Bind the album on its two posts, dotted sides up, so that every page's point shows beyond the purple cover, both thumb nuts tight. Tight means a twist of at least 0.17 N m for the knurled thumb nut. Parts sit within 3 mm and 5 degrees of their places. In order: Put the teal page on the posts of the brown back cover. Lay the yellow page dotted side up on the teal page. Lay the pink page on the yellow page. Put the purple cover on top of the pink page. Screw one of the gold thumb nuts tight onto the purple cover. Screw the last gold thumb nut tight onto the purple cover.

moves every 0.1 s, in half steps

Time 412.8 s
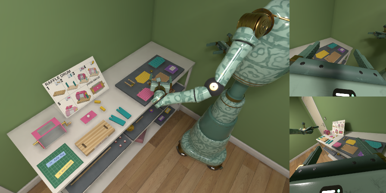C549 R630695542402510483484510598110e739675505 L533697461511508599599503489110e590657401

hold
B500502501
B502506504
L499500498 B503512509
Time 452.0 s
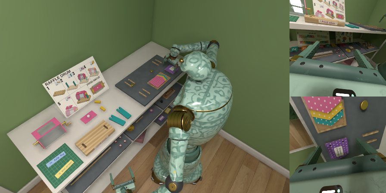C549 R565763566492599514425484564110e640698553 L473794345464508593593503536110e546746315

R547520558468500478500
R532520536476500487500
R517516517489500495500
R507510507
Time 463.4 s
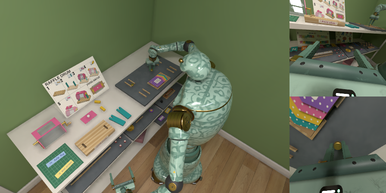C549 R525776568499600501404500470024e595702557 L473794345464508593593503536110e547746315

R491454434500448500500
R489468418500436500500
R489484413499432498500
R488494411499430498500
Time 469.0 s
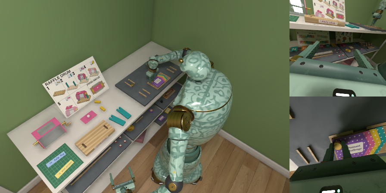C549 R524775529499600501574500567024e593718554 L473794345464508593593503536110e547746315

R503500498500618500500
R503500498499618498500
R502500496499616498500
R502500496500616500500e500516493
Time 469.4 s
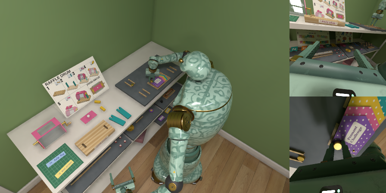C549 R524775529499600501599501484024e593723552 L473794345464508593593503536110e547746315

R502500496500616500500e501504497
R502500496499616498500e500502500
R502500496497616499500e499504498
R502500496500616500500
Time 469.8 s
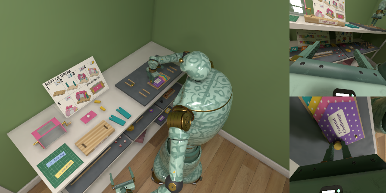C549 R524775529499600501550501413024e593724552 L473794345464508593593503536110e546746315

R502500499500590500500
R502500499498542501500
hold
R501500497499500498500
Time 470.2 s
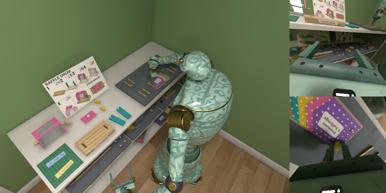C549 R524775529499600501522501402024e594727551 L473794345464508593593503536110e546746315

R501500497499500498500
hold
R502500499500480500512
R502500499500436500500
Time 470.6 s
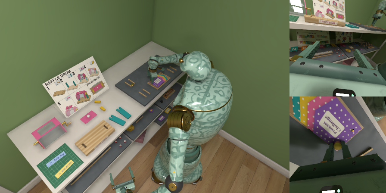C549 R524775529500600501534501406036e593726551 L473794345464508593593503536110e546746315

R502500499500398500500
R500498500498384501500
R500498500498384501500
R500498500500384500500
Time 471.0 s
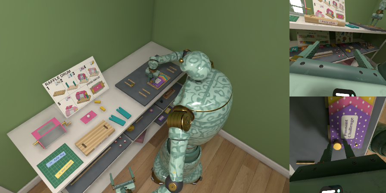C549 R525775529499600500594501465036e593721553 L473794345464508593593503536110e546746315

R500498500500384500500
R500498500500384500500
R501498502500384500500
R500496500500384500500
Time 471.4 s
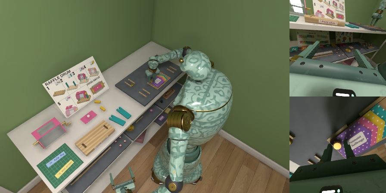C549 R525775529500600501586500551036e592715554 L473794345464508593593503536110e546746315

R500496500500384500500
R500496500500384500500
R500498500498384501500
R500498500498384501500
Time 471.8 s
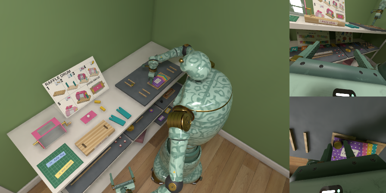C549 R524775529500600500515500599036e591710555 L473794345464508593593503536110e546746315

R503498501500384500500
R503500501500384500500
R500500500500384500500
R500498500500384500500
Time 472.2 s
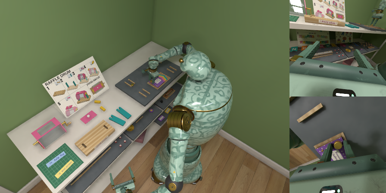C549 R524775529500600501432499574036e590705556 L473794345464508593593503536110e546746315

R500498500500384500500
R502500499498384501500
R502500499498384501500
R500498500500384500500
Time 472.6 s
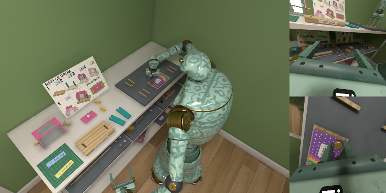C549 R525775529499600500400499494036e590701556 L473794345464508593593503536110e546746315

R500498500502384499500
R500500500500384500500
R500500500500384500500
R501498502500384500500
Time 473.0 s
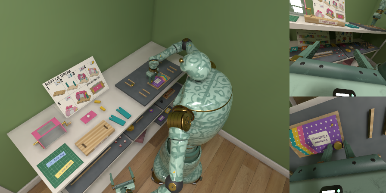C549 R524775529499600501442500419036e588697556 L473794345464508593593503536110e546746315

R502498499500420500482
R502498499500512500500
R500500500500586500500
R500500500500614500500
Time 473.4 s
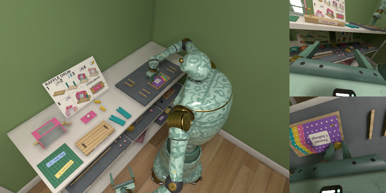C549 R524774529499600501427500432024e588697556 L473794345464508593593503536110e546746315

R500500500500618500500
R502500499500616500493
R502500499500616500504
R500502500500616500500
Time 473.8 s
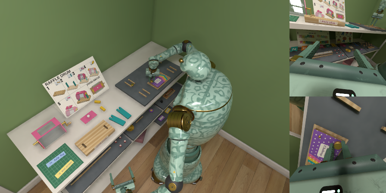C549 R524774529499600501401499514024e589701556 L473794345464508593593503536110e546746315

R501502502499616498500
R503502501500616500500
R503502501500618500500
R503502501500618500500
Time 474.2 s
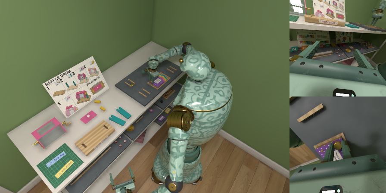C549 R524774529499600501449499586024e590706556 L473794345464508593593503536110e546746315

R504502499500616500500
R503502498499616498500
R503502498499616498500e503514498
R503502498500616500500
